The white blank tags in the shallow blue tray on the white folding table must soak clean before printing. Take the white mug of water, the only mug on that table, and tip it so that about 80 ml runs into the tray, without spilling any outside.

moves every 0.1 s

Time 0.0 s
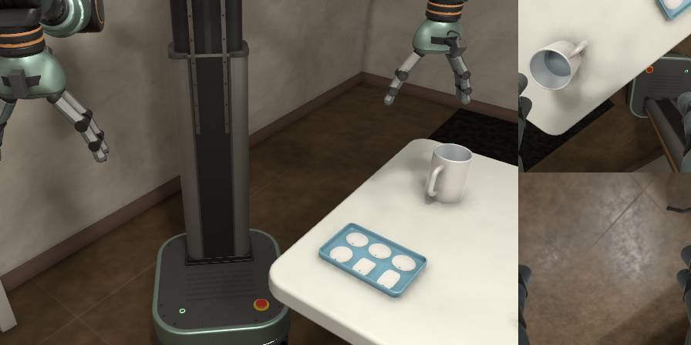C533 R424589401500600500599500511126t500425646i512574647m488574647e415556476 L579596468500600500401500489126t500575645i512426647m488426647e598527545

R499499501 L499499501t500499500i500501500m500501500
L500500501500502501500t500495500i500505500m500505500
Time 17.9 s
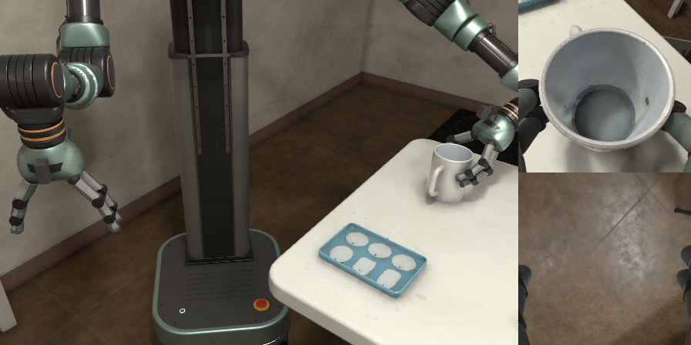C533 R424621401500600500599500511126t500425646i512574647m488574647e415588476 L604642478427565478471501596072t500545645i512457647m488457646e595565537

Lt500494500i500505500m500505500
Lt500501500i500499500m500499500
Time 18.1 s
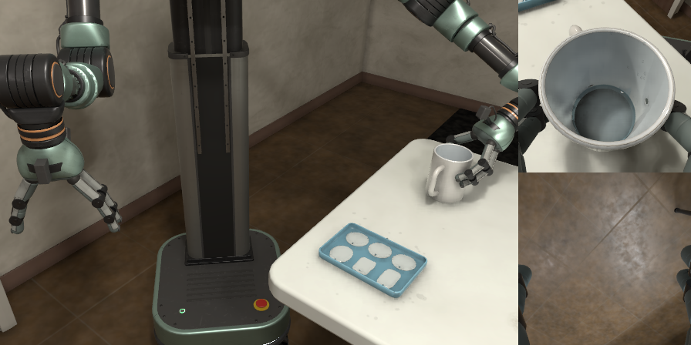C533 R424621401500600500599500511126t500425646i512574647m488574647e415587476 L604642478427565478472501596073t500546645i512456647m488456647e594565537

L499499502t500502500i500498500m500498500
Lt500503500i500497500m500497500
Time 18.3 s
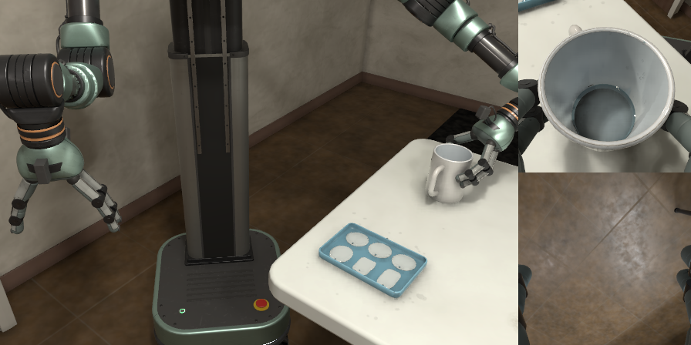C533 R424621401500600500599500511126t500425646i512574647m488574647e415588476 L604642478427565478471501596077t500548645i512454647m488454646e594565537

L499497501t500505500i500496500m500495500
L499492501t500513500i500487500m500487500
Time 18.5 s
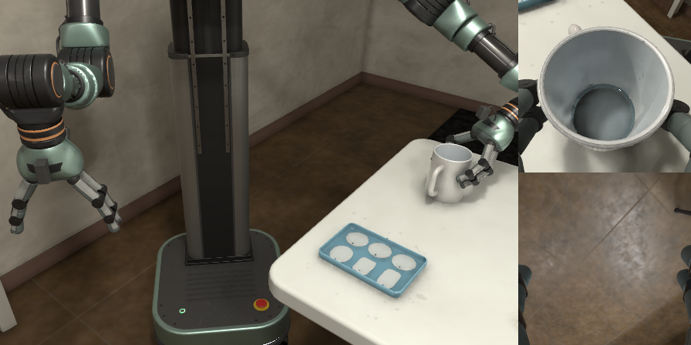C533 R424621401500600500599500511126t500425646i512574647m488574647e415588476 L604642478427565478471501596081t500550645i512452647m488452647e595565538

L500486501t500519500i500480500m500480500
L502475502t500521500i500477500m500478500
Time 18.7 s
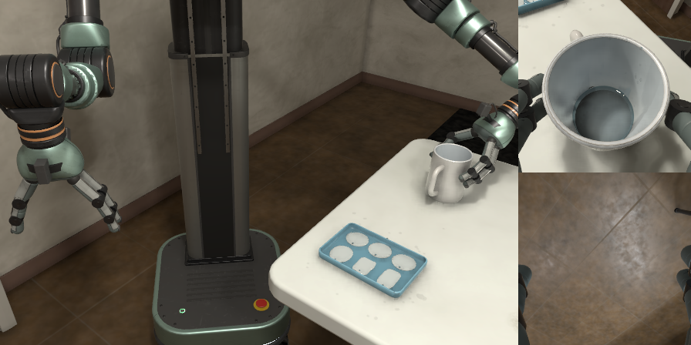C533 R424621401500600500599500511126t500425646i512574647m488574647e415588476 L604640478427565478471501596102t500560646i512441647m488441647e596563539

L504464502t500515500
L510454504
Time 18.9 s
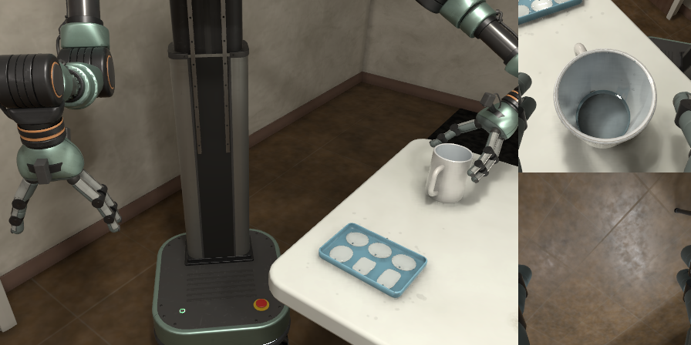C533 R424621401500600500599500511126t500425646i512574647m488574647e415588476 L605635478427565478471501596125t500571646i512429647m488430647e599557542

L516449507i500499500
L522452508
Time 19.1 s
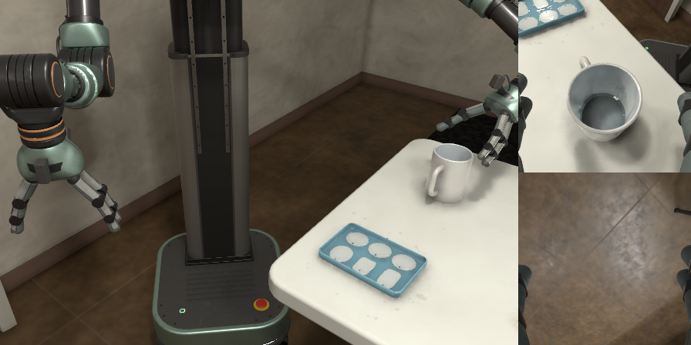C533 R424621401500600500599500511126t500425646i512574647m488574647e415587476 L609623479427565478472501596126t500575646i512425647m488426647e604546543

L525459508
L522472508
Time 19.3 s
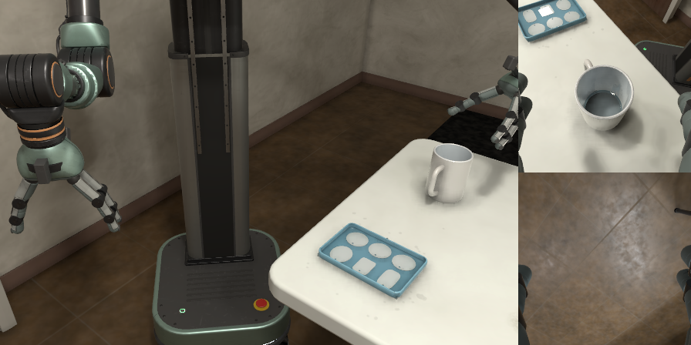C533 R424621401500600500599500511126t500425646i512574647m488574647e415587476 L612616480427565478472501596126t500575646i512426647m488426647e607536542

L515483507
L506492504
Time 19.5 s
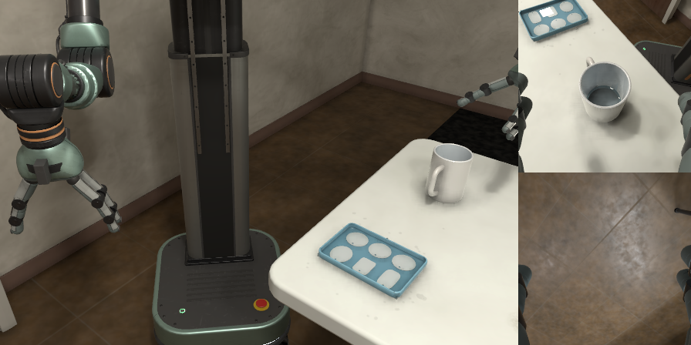C533 R424621401500600500599500511126t500425646i512574647m488574647e415588476 L618611482427565478471501596126t500575646i512426647m488426647e607535541

hold
hold
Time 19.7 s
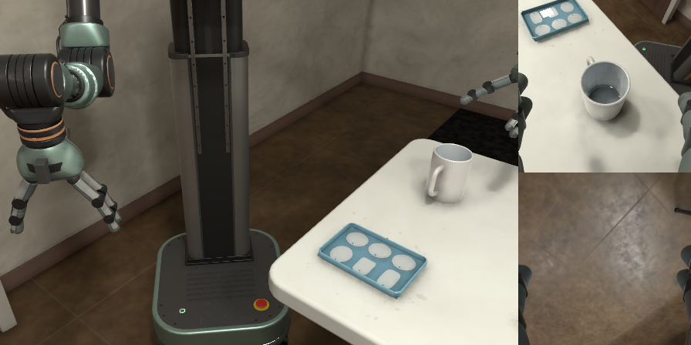C533 R424621401500600500599500511126t500425646i512574647m488574647e415587476 L618611482427565478471501596126t500575646i512426647m488426647e607535540

hold
hold
